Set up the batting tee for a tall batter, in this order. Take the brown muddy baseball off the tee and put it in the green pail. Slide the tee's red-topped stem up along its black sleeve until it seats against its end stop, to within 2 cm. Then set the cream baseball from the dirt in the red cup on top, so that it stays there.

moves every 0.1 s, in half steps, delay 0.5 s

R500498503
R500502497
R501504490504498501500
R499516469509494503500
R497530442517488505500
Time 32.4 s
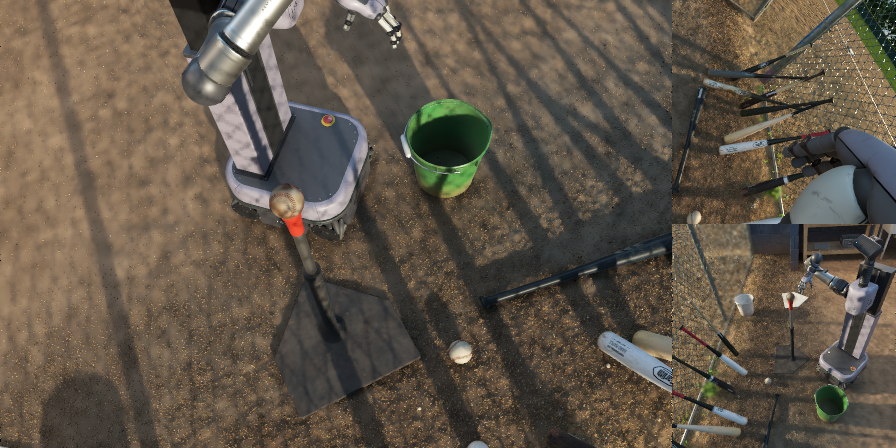C562 R494724467500600500595500468081t513490603i518589604m503590605r489590602e418722443

R492546415523486505500
R488558397528484505500
R480566387528484502500
R473572389528486499500
R465574389525488499500
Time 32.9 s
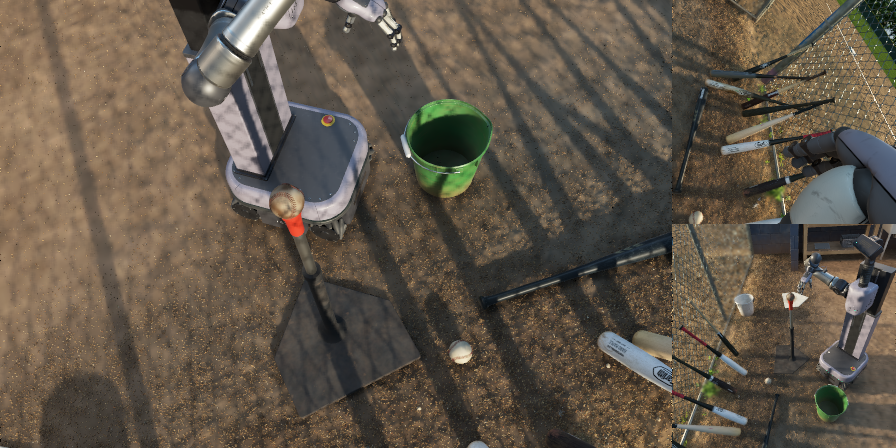C562 R494725466500600502595501469081t513490603i518589604m503590605r489590602e418723442

R455574394524492498500
R448574398523494499500
R441574402520496500500
R431572407518496501500
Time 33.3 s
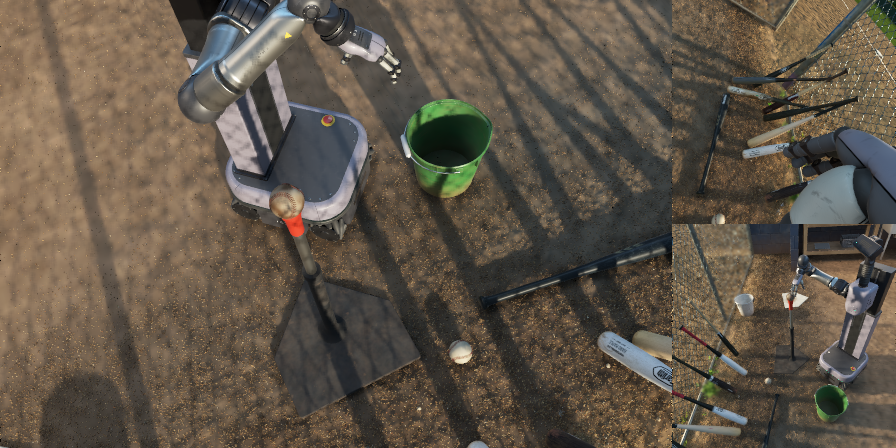C562 R492733451496599516597508477081t513490603i518589604m503590605r489590602e413733440

R424570411517498502500
R416566417516500504500
R409564421514500505500
R404558427514502508500
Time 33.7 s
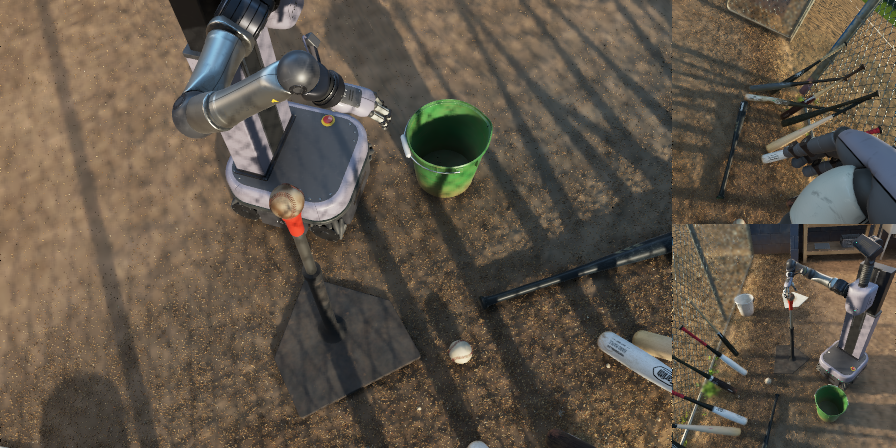C562 R486745434496595530598509484081t513490603i518589604m503590605r489590602e406744439

R398554433513502510500
R400546443512502511500
R408536454509502511500
R429526468506500511500
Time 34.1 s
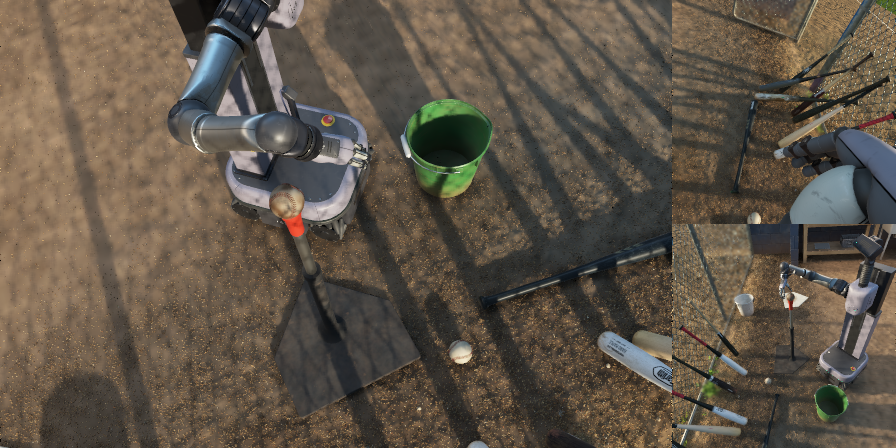C562 R475756419494592539598512487081t513490603i518589604m503590605r489590602e402751441

R453516480
R474508489502500504500
hold
hold
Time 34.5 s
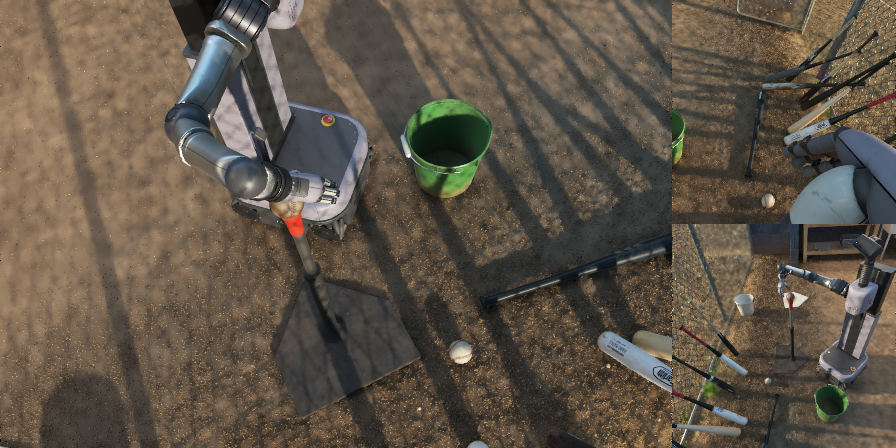C562 R457766407490588547598518487081t513490603i518589604m503590605r489590602e398755442

hold
hold
hold
hold
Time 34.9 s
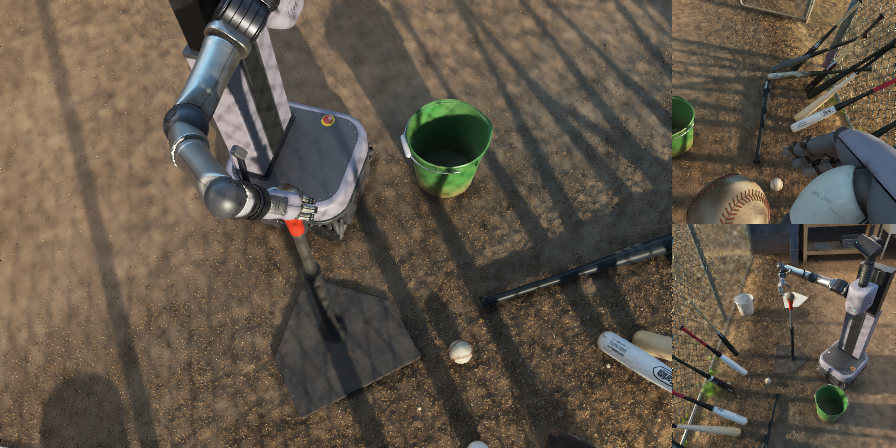C562 R449769403487586549597521487081t513490603i518589604m503590605r489590602e398755442

R502498504
R503496506
hold
hold
R501498501
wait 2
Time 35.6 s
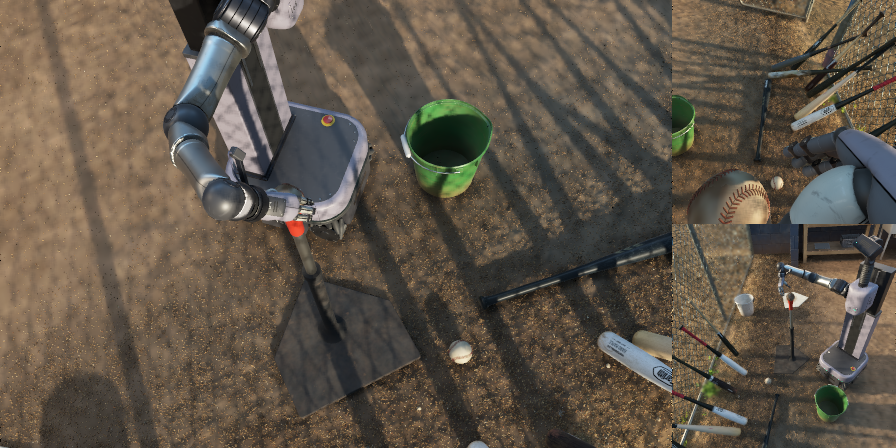C562 R448769403487586549597522487081t513490603i518589604m503590605r489590602e398755442

R500500503
R499510510
R498524517
R495544528
R492558537
R491564541
R491562538t500504501i500496501m500496500r500496500
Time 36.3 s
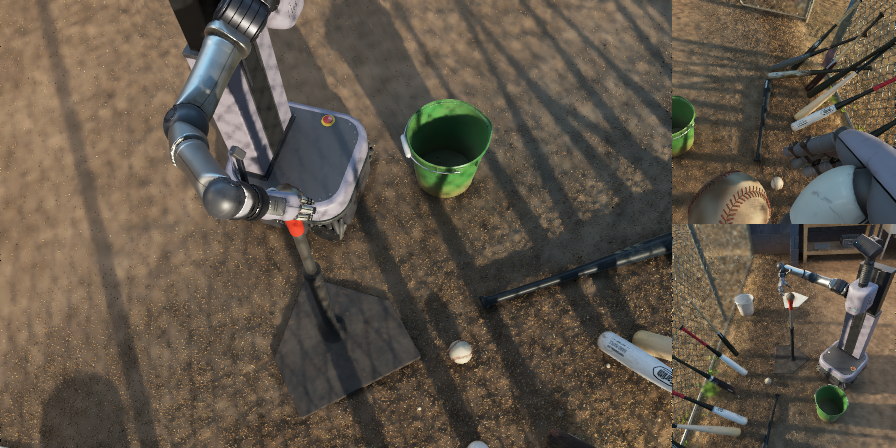C562 R449768403487586549597522487081t513490603i518589604m503590605r489590602e398755442

R494546530i500495501m500495500r500495500
R496530521t500504501i500494501m500495500r500495500
R499516513t500506500i500495500m500495500r500495500
Rt500506500i500495500m500495500r500495500
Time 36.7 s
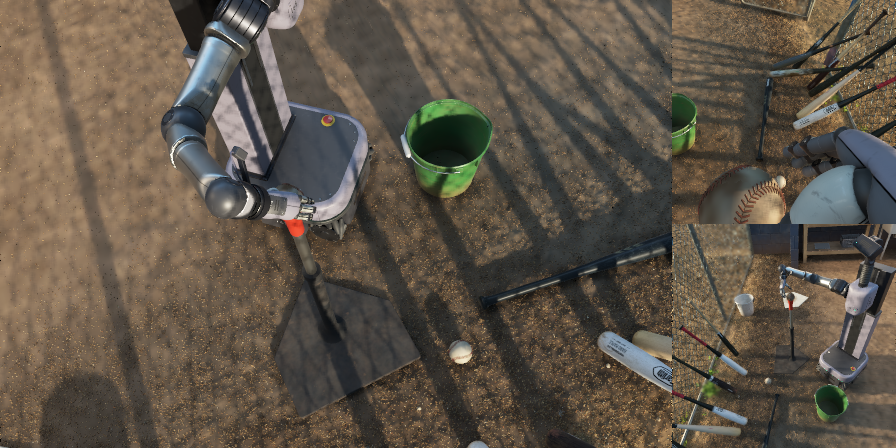C562 R448774407487586549597522487081t513490603i518589604m503590605r489590602e394760444

Rt500499500i500496500m500495500r500495500
Rt500498500i500496500m500495500r500495500
Ri500501500m500495500r500495500
Rt500501500i500501500m499500500r500495500
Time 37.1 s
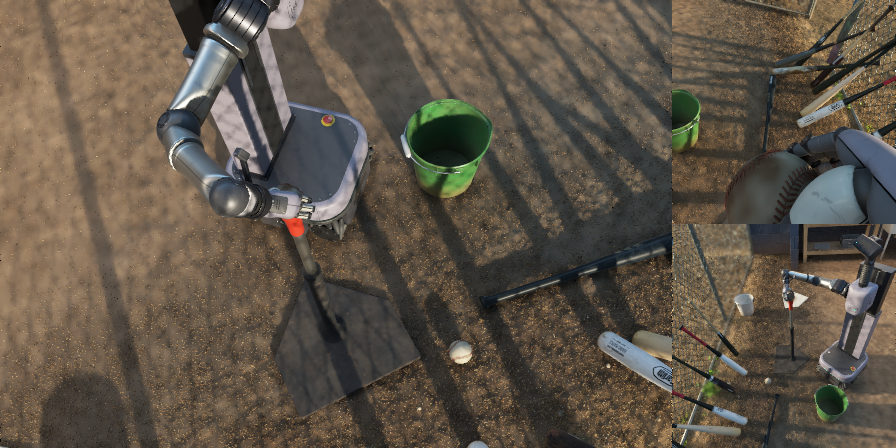C562 R447783412487586549597522487078t513494604i518583605m503585605r490585602e390766448

Rt500516502i500493501m500497500
Rt501531501i500483500m500492500
R501498501t501540497i499478499m501488499r500494500
R501490501m501487499r500493500
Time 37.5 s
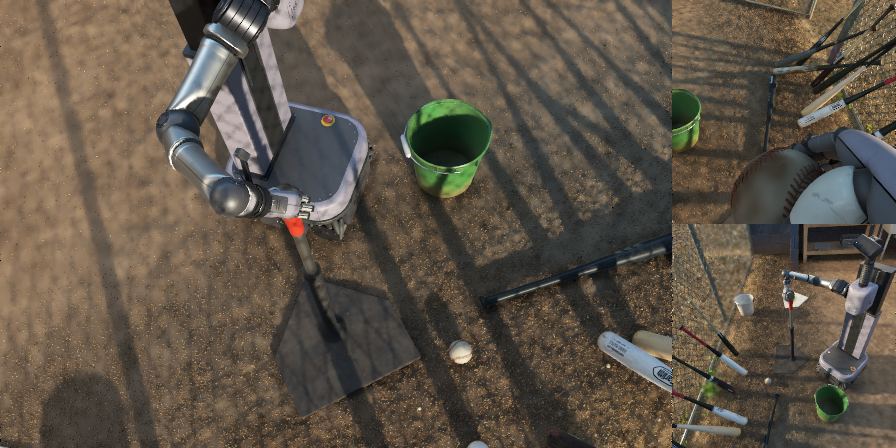C562 R447784412487586549597522487072t513494604i518579605m503578605r490576602e389767449

R507480504499500501500i499478498m501486498r500492500
R527462515497500506500t501534496i500477498
R554450530493498510500
R586456546492498514500
R612472560491496519500
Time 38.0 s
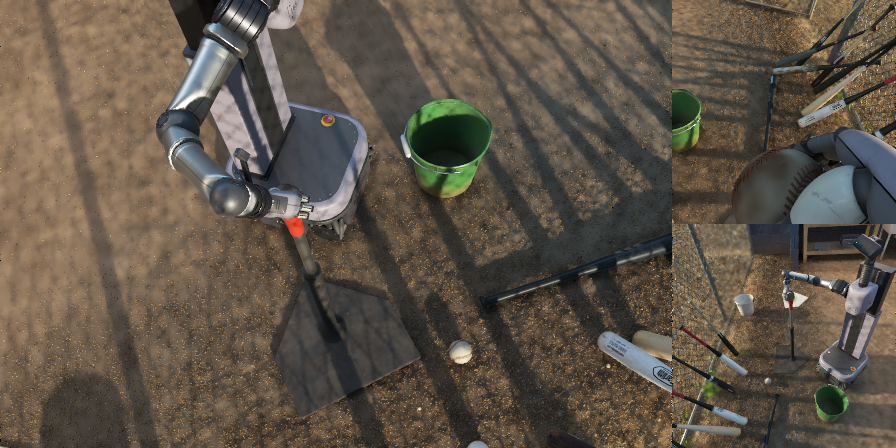C562 R446784412487586549597522487063t513502605i518576606m503578605r489575602e389767449

R625492569489496520500
R632504573489496520500
R632514576489498520500
R630518578491498519500
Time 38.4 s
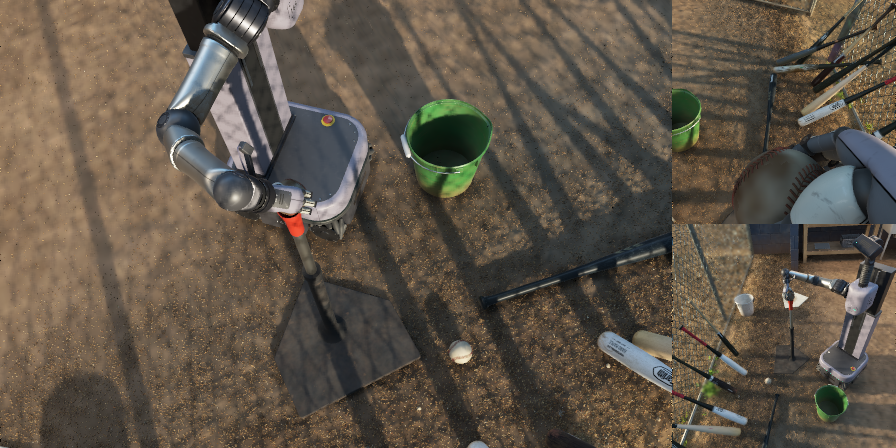C562 R449779414485586548596524487061t513502605i518575606m503577605r489573602e390765447

R628524581491496519500
R625526583489496517500
R622530586489496517500t499534496i499479498r501493499
R619532589489498517500
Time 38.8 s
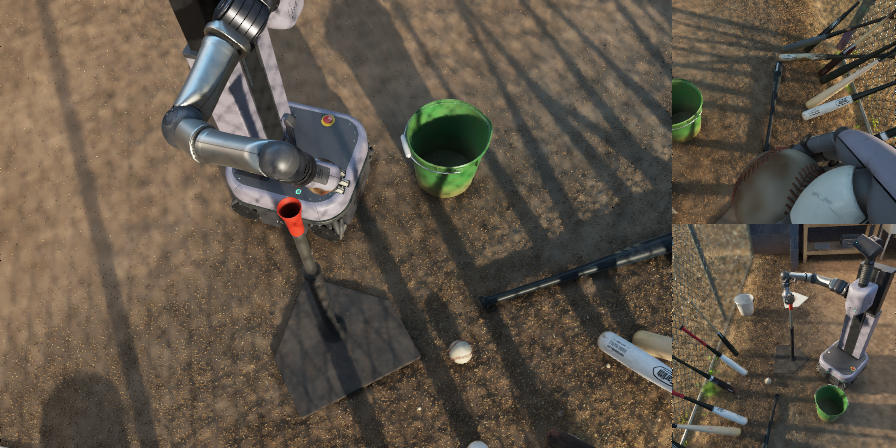C562 R470777425473587542593534487061t514502605i518575606m504577605r489573602e400753441

R615536594490498516500
R613538599489498514500
R606540604490498513500e631466528
R601542608489498512500e630474538
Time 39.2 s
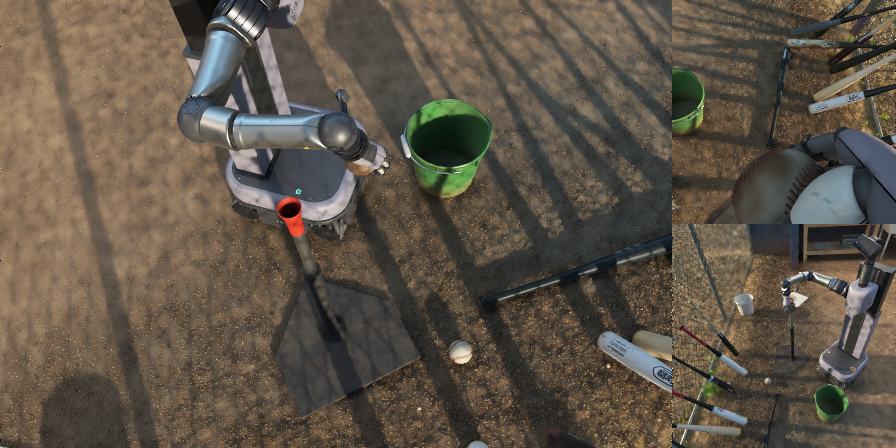C562 R488780435464586537590543487061t514502605i518575606m504577605r489573602e411744439

R592544613489500512500e626486545
R585546617490500510500
R575548621489500509500
R568550626490500507500
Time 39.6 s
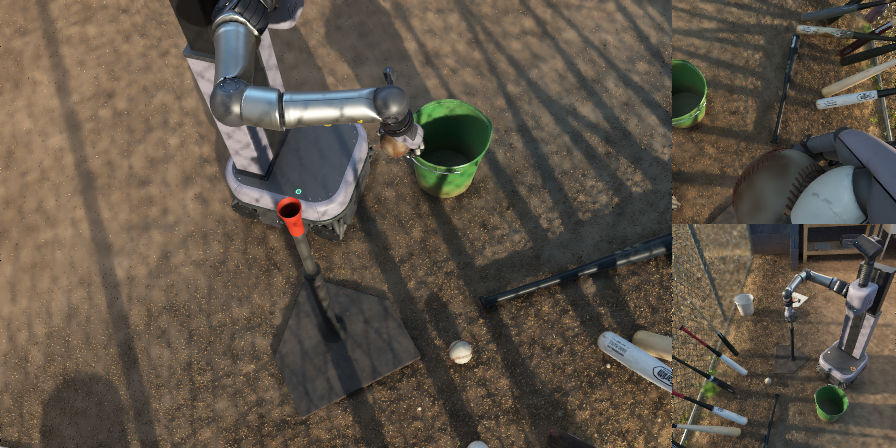C562 R508786452455584531585551486061t513502605i518575606m504577605r489573602e436732441

R557552629490500504500e598508566
R548554632492502503500
R540554635492502500500
R534554635492504500500
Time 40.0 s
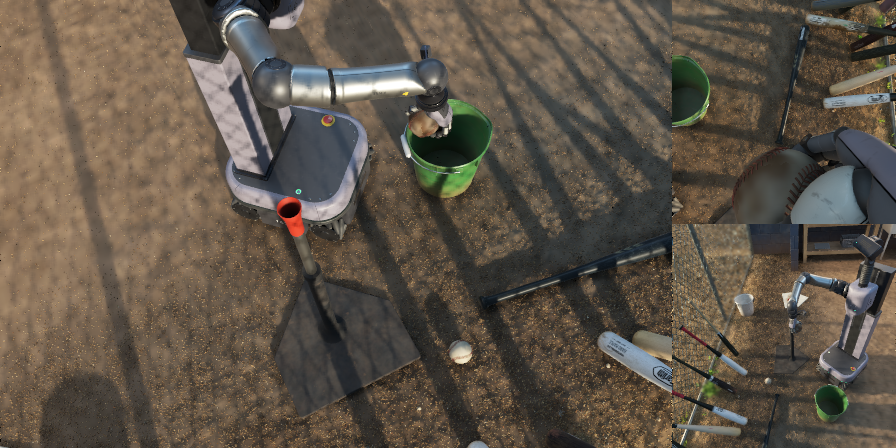C562 R521792467449582527581556483061t513502605i518575606m504577605r489573602e451730446

R527556637490504499500e573518583
R523556638491504497500e567522586
R517556638490506496500e561526589
R514554638491506495500
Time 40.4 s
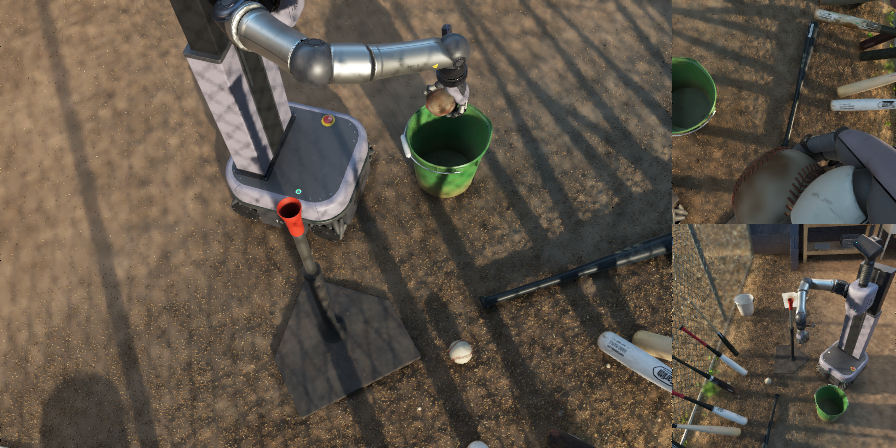C562 R532802489446581522579558480061t513502605i518575606m504577605r489573602e471731460

R510554640491508492500
R507554640490510490500
R506554638491512489500
R504552634491512486500e529532614
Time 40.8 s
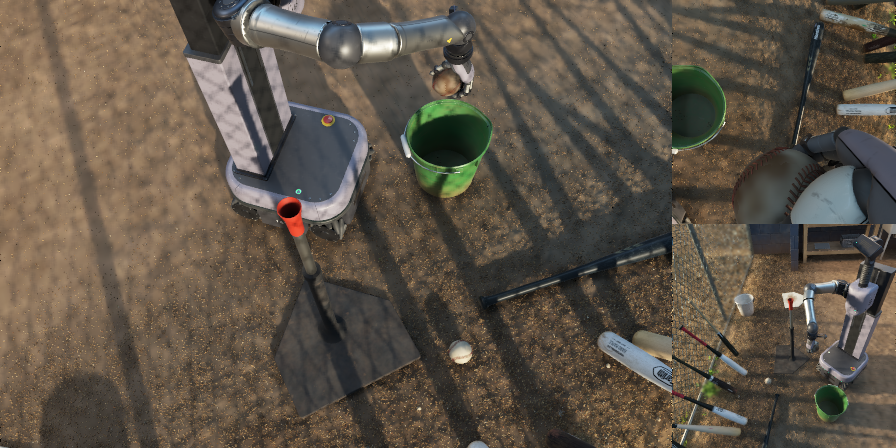C562 R536810508446582519578557476061t513502605i518575606m504577605r489573602e480733470

R503546622491512486500e521538603
R502538605493512487500e512534592
R500526575494510489500
R500516547
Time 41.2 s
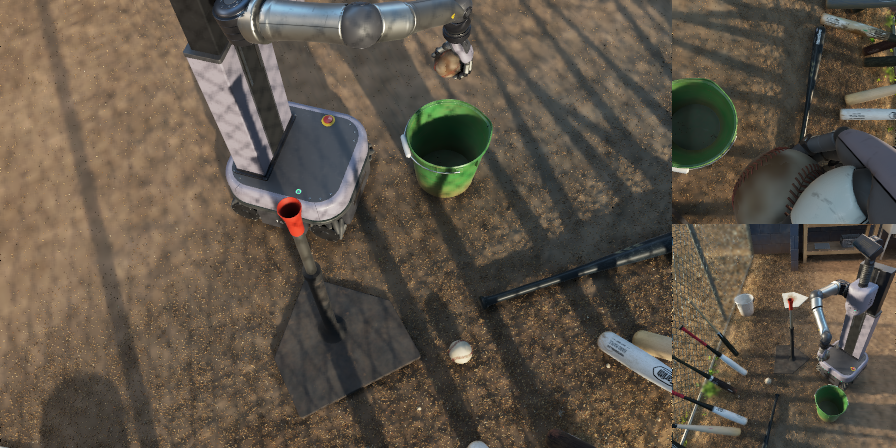C562 R539821532450585517579552469061t513502605i518575606m504577605r489573602e490738491

R499506524
hold
hold
hold
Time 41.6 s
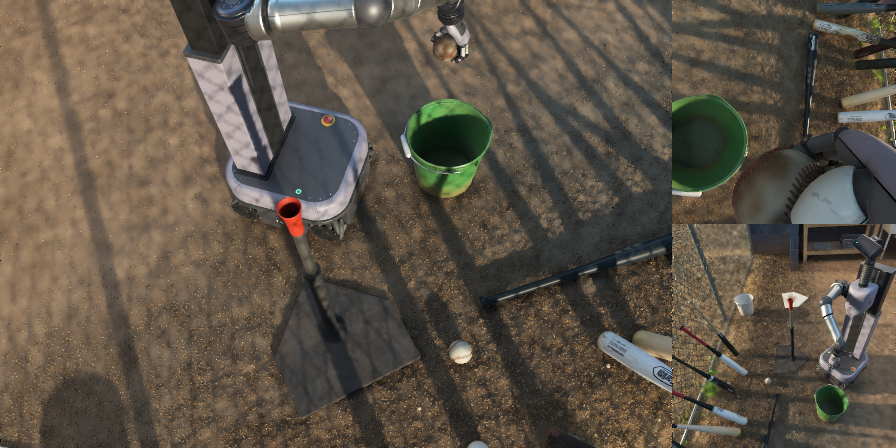C562 R540828549456589516580546462061t513502605i518575606m504577605r489573602e493742503

hold
hold
Rt501534496i498479498m500487499r501492500
R497498497
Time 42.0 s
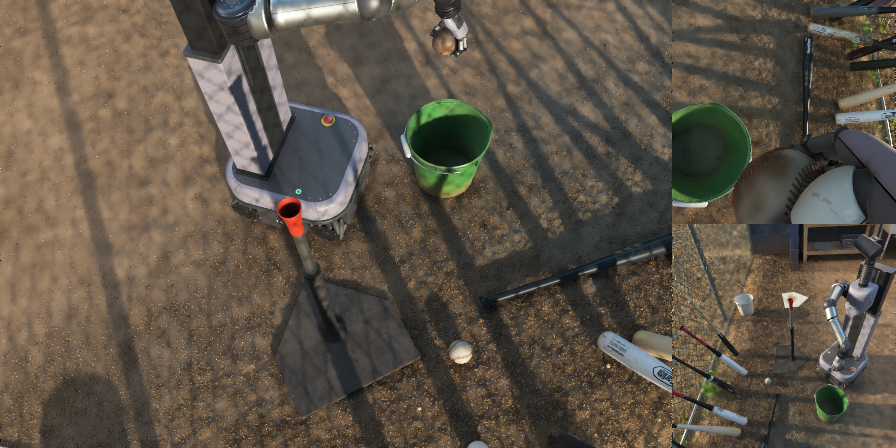C562 R540830555460590516580543459061t513502605i518575606m504577605r489573602e493744509

hold
hold
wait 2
R499500501
R499504501e500506500
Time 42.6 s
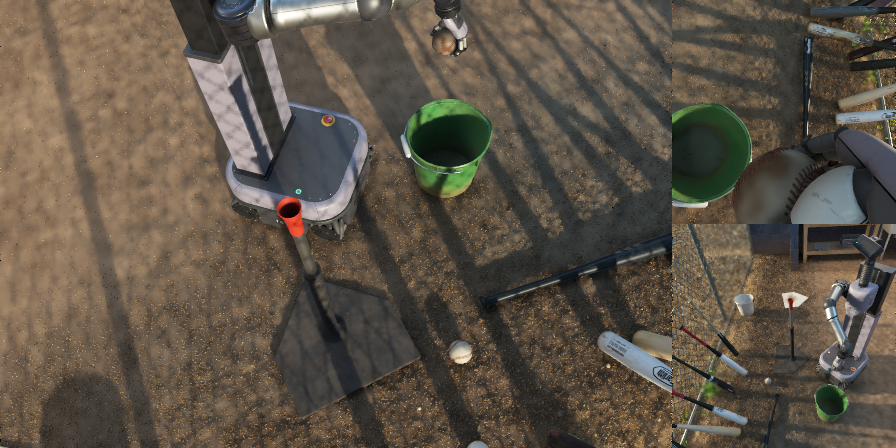C562 R540830555460590516580543459061t513502605i517575605m503576605r489573602e493744509

R499512501e500514500
R499520501e500524500
R499530501e500532500
R499538501e500540500
R500546500e500548500
R499556499e500556500
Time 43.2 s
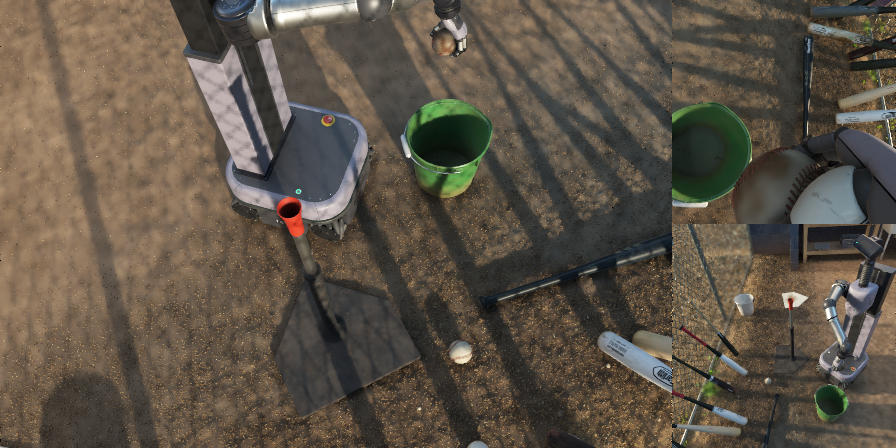C562 R540831555460590516581543459061t513502605i517575605m503576605r489573602e493744509

R499564499t499534496m501488499e500562503
R497566500e500564503
R499564501e500564503
R499562501e500564500
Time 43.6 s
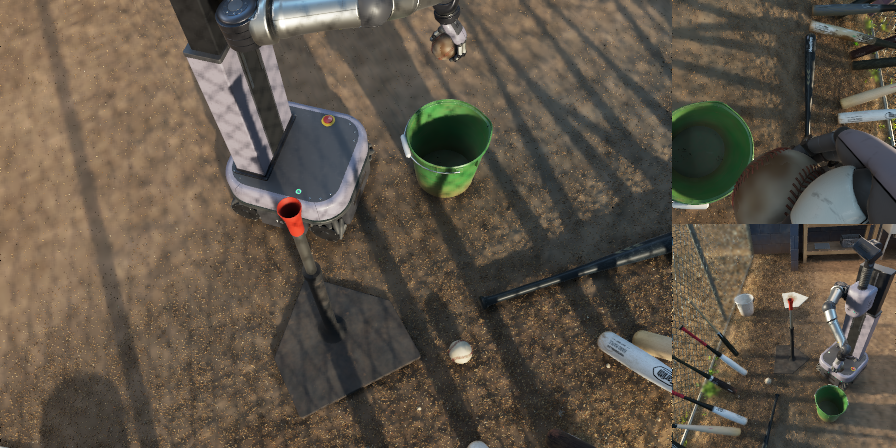C562 R540837555460590516580543459061t513502605i517575605m503576605r489573602e493750509

R500562500e500564500
R500560500e500562500
R500558500e500560500
R499556501e500560500
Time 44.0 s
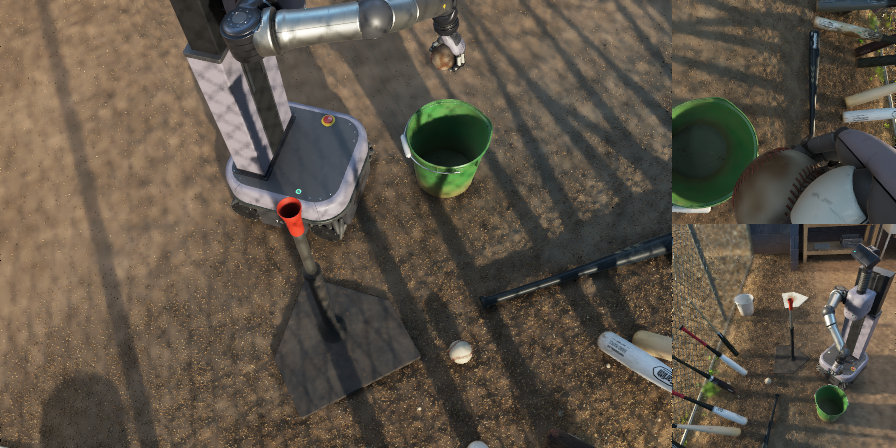C562 R540846555460590515580543459061t513502605i517575605m503576605r489573602e493758509

R499558501e500560500
R499556501e500558500
R500554500e500556500
R500550500e500554500
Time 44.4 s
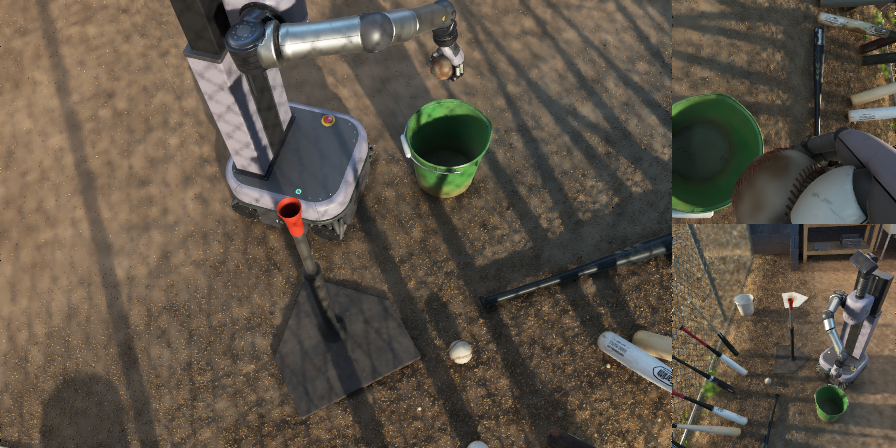C562 R540856555460590516580543459061t513502605i517575605m503576605r489573602e493768509

R500554500e500556500
R500554500e500556500
R499554499e500556500
R500556500e500558500
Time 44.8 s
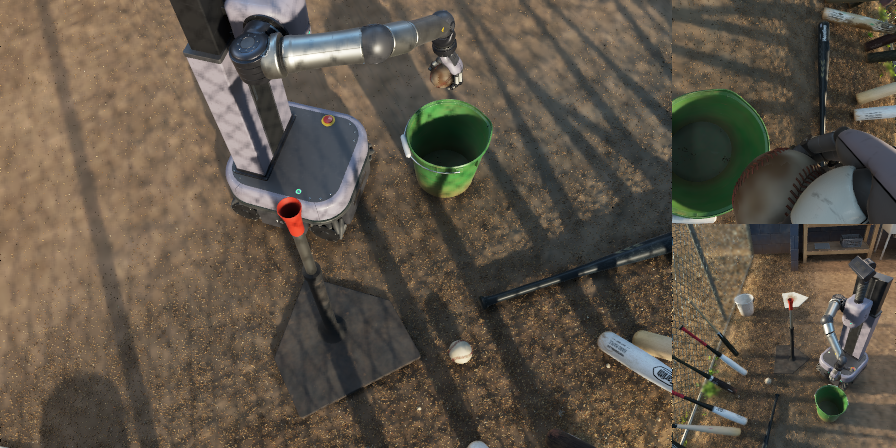C562 R540867555460590516580543459061t513502605i517575605m503576605r489573602e493780509

R499558501e500560500
R499556501e500558500
R499554501t498533496e500556500
R500552500e499552499
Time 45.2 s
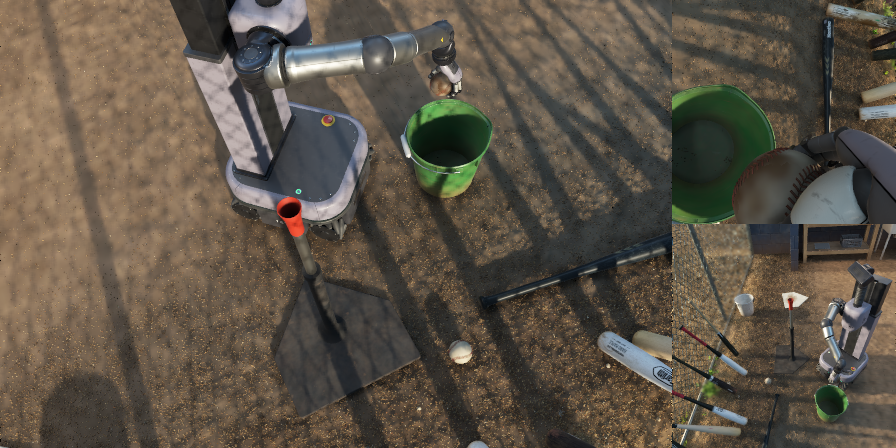C562 R540875555460590516580543459061t513502605i517575605m503576605r489573602e493787509

R500554500e500556500
R500556500e500558500
R500556500e500558500
R500552500e500554500
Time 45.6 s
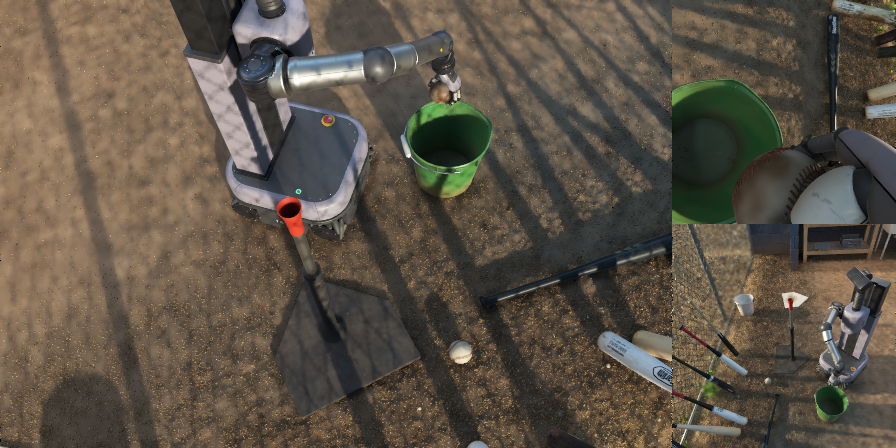C562 R540884555460590516580543459061t513502605i517575605m503576605r489573602e493796509

R499548499e500550500
R499550499e500552500
R500556500e500558500
R499558501t501534496r501493500e500560500
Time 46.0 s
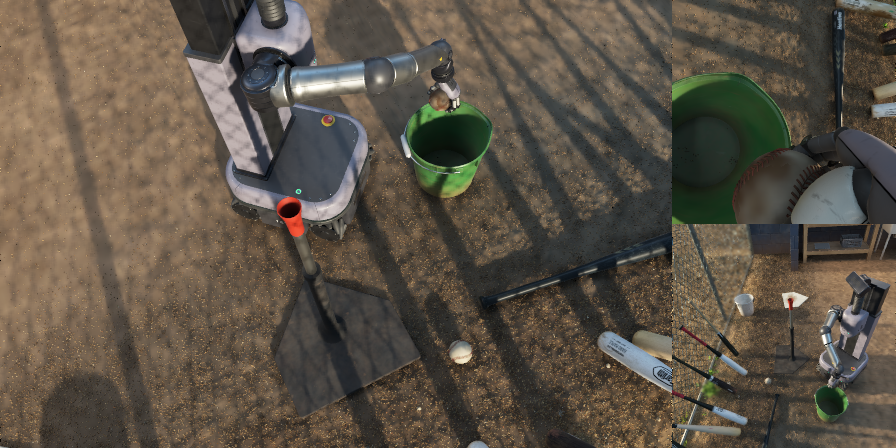C562 R540893555460590516580543459061t511502605i517575605m503576605r489573602e493805509

R499556501e500560500
R499556501e500558500
R500556500e500558500
R500556500e500558500
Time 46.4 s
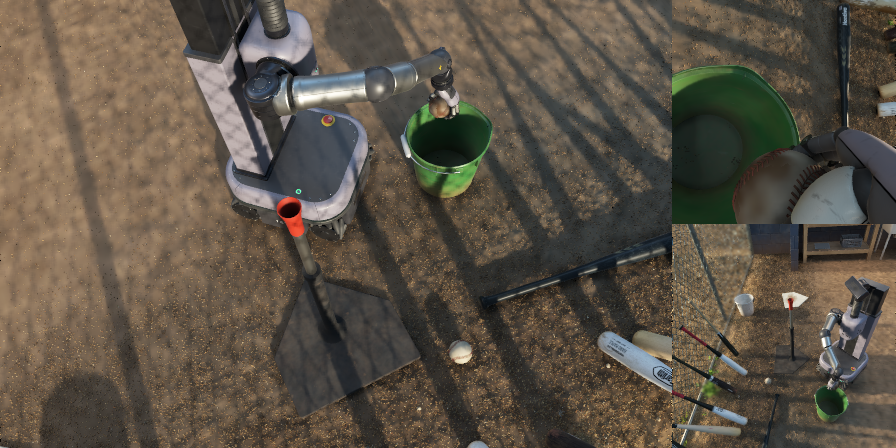C562 R540903555460590516581543459061t511502605i517575605m503576605r489573602e493816509

R500552500e500556500
R500546500e497550497
R500536500e500542497
R499526499e500530497
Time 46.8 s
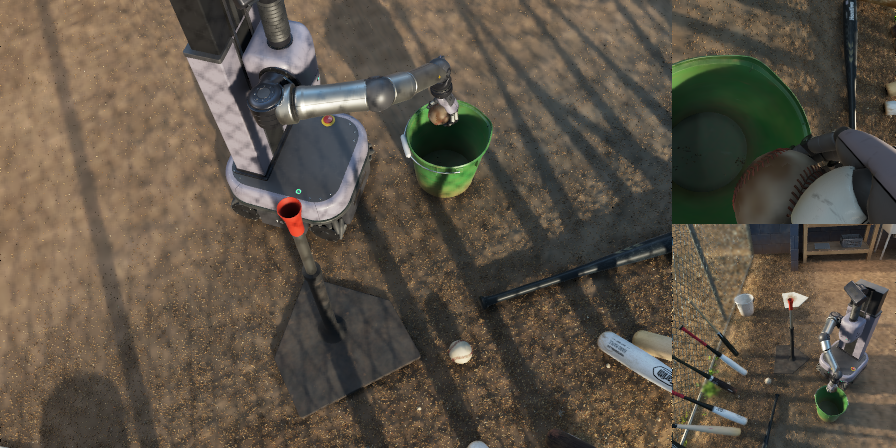C562 R540912555460590516580543459061t511502605i517575605m503576605r489573603e493825509

R499516501e500518500
Rt502533496e500512500
hold
hold
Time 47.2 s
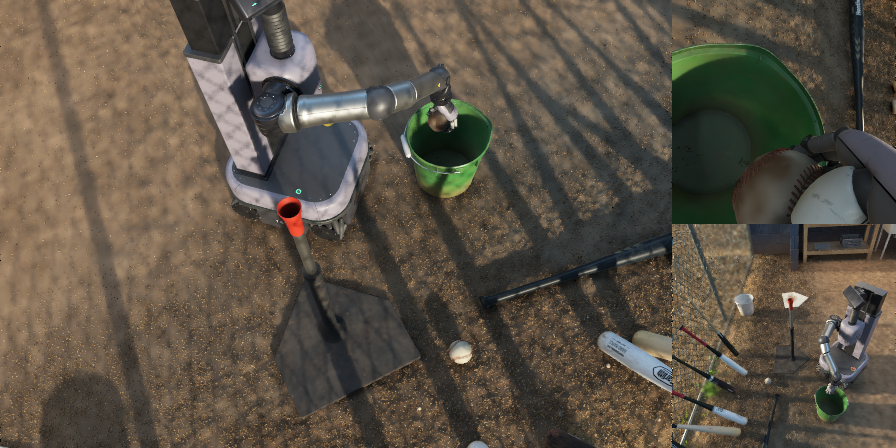C562 R540920555460590516581543459061t511502605i517575605m503576605r489573603e493832509

hold
hold
R499500499
R499506499
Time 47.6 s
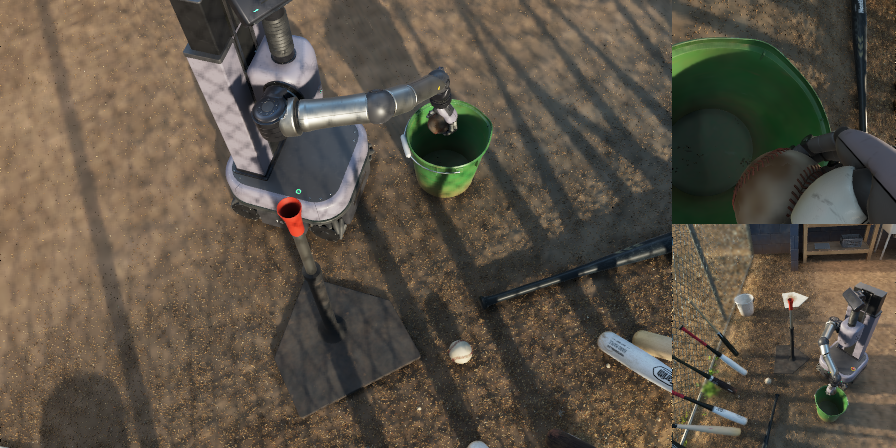C562 R540922555460590516581543459061t512502605i517575605m503576605r489573603e493836509

R500514500e500514500
R500524500e500526500
R500536500e500538500
R500546500e500548500
R500556500e500554503
R500562500e500560503
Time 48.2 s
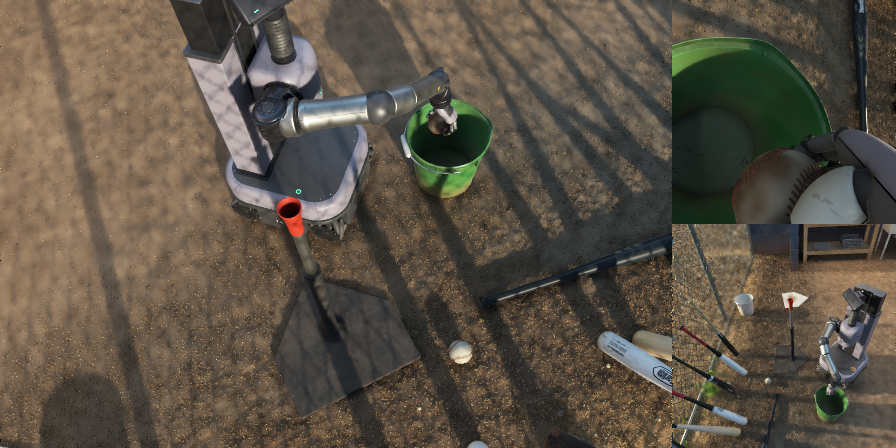C562 R540923555460590516580543459061t513502605i517575605m503576605r489573603e493837509

R500564500e500562503
R500562500e500562500
R500556500e500556500
R500546500e500548500
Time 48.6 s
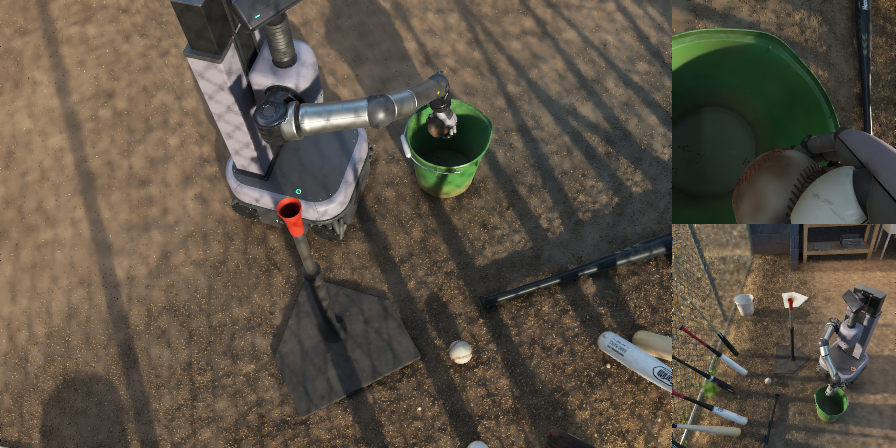C562 R540928555460590516581543459061t513502605i517575605m503576605r489573603e493842509

R500546500e500548500
R500548500e500550500
R500550500e500552500
R500550500e500552500
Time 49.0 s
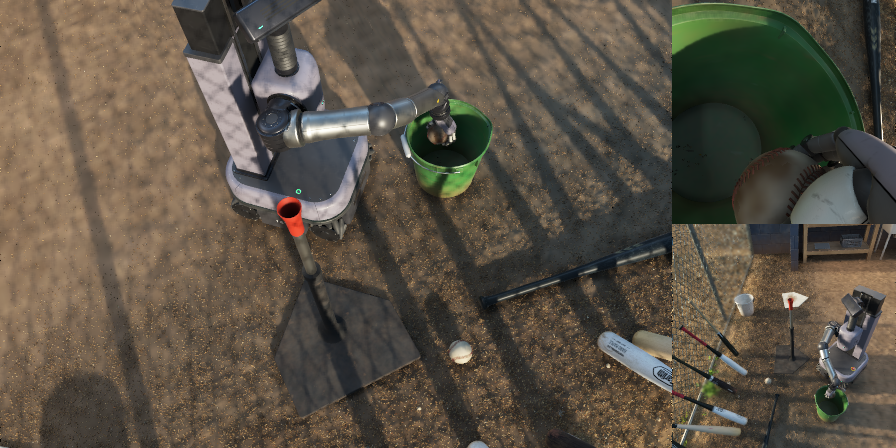C562 R540939555460590516580543459061t513502605i517575605m503576605r489573603e493852509

R500548500e500552500
R500552500e500554500
R500556500e499556501
R500558500e500560500
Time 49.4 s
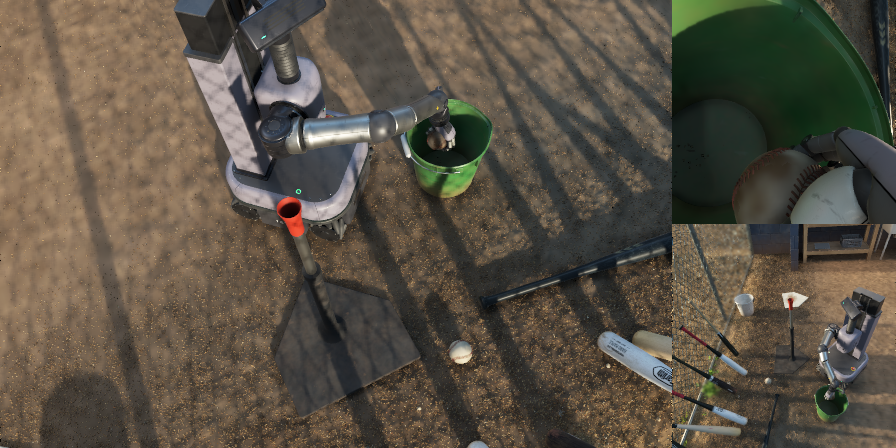C562 R540948555460590516581543459061t513502605i517575605m503576605r489573603e493862509

R499560501e500562500
R499558501e500562500
R500558500e500560500
R500556500e500558500
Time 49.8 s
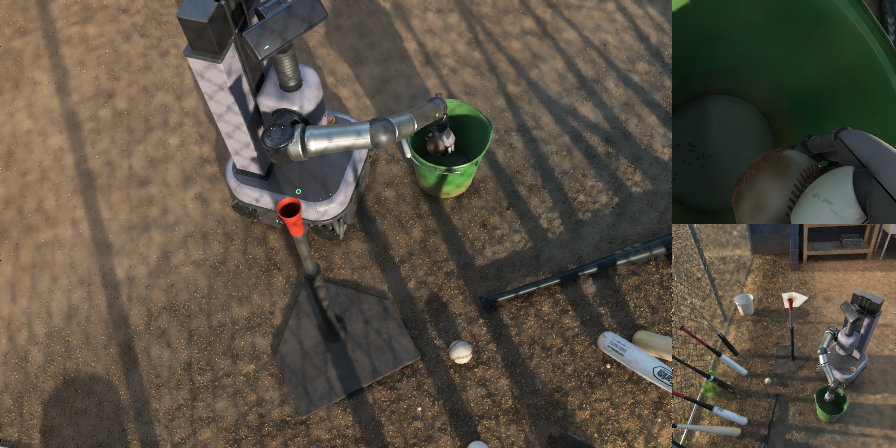C562 R540955555460590516581543459061t513502605i517575605m503576605r489573603e493868509

R500556500e500558500
R500558500e499558499
R500560500e500562500
R500560500e500562500
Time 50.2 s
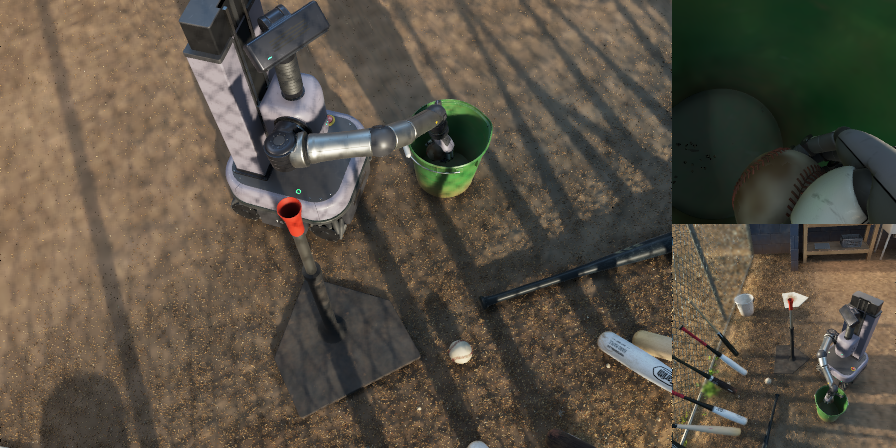C562 R540965555460590516580543459061t513502605i517575605m503576605r489573603e493878509

R500558500t499533496i500479498e500560500
R500556500e500558500
R500552500e500556500
R500548500e500554497
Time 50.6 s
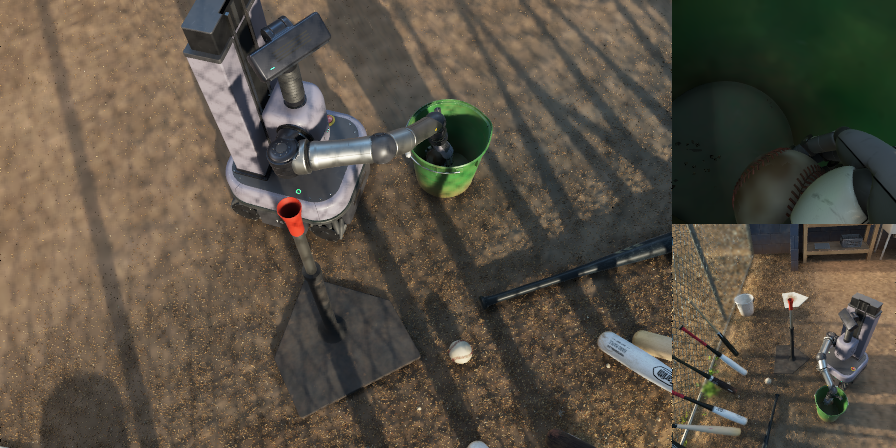C562 R540974555460590516581543459061t513502605i517575605m503576605r489573603e493887509

R500538500e500546497
R500528500e500534497
R500516500
hold
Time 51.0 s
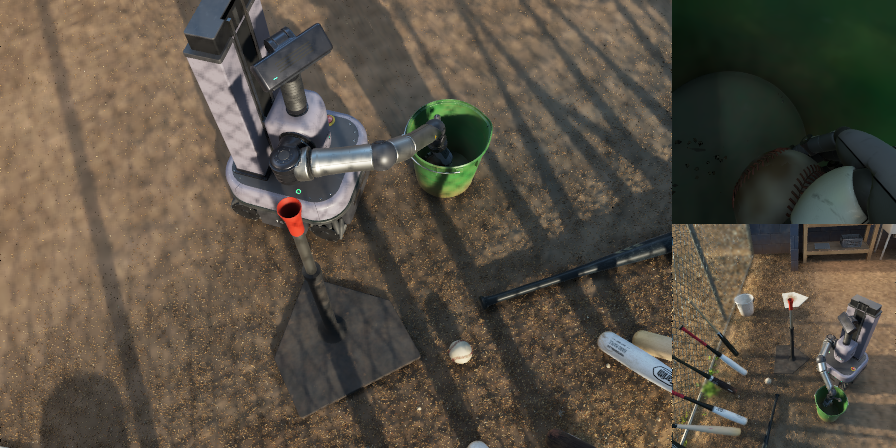C562 R540984555460590516581543459061t512502605i518574605m503576605r490573603e493897509

hold
hold
Rt501533497m500488499
hold
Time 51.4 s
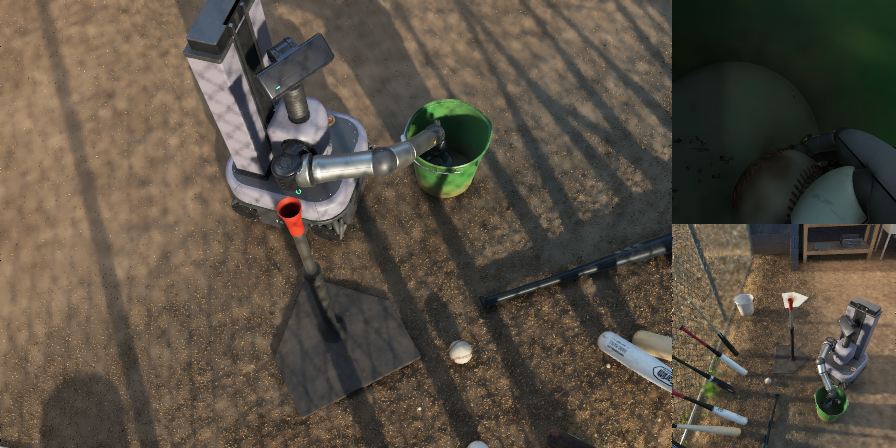C562 R540991555460590516580543459061t512502605i518574605m504576605r490573603e493905509

hold
Rt501522500i499486500m500492500r501496500
Rt500505500i500497500m500498500r500499500
Rt500499500i500501500m500501500r500501500
Rt499499500i500502500m500502500r500502500
Rt500498501i500503500m500503500r500504500
